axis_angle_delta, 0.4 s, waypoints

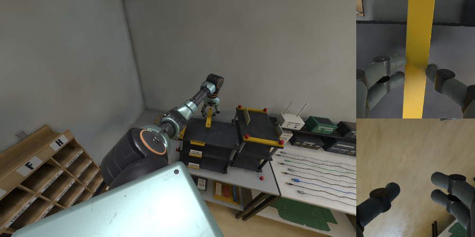R 228 -301 951, 9 -15 -98, 21 97 -13, 36, tips 0 -27 145, 12 26 147, -12 26 147. L 541 565 1189, 6 1 -100, 77 -63 4, 21, tips 0 20 145, 12 -18 147, -12 -19 146. Base. Head 65 40. Camera 89 79 1695, 32 69 -64, 91 -42 0

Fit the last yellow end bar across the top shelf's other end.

right position: 0.0 0.0 0.0; rotation: 0.40 -0.91 0.13 0.1; gripper: 3.6; thumb: 0.0 0.0 0.0; index: 0.0 0.0 0.0; middle: 0.0 0.0 0.0
left position: 8.2 -12.0 -1.6; rotation: 0.96 -0.11 0.25 4.5; gripper: 0.7; thumb: 0.0 -0.9 -0.3; index: 0.0 0.8 -0.3; middle: 0.0 0.5 -0.1
base: 0.0 0.0 0.0
